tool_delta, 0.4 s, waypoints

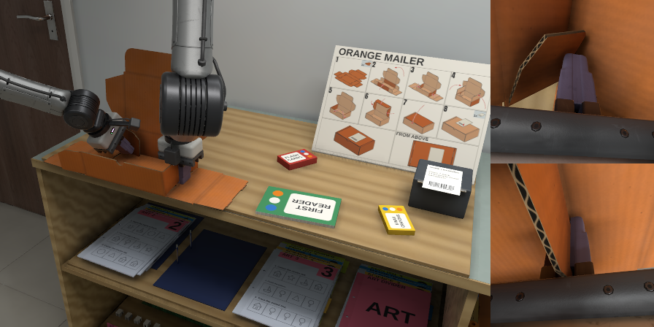R -142 579 1022, 2 100 4, 91 0 -41, 3. L -307 569 1146, 43 80 42, -32 57 -75, 0. Base. Camera 1404, 1 47 88, 100 -2 0

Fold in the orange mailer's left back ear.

R499499501500501500497 L462515460479513494501 B500500500
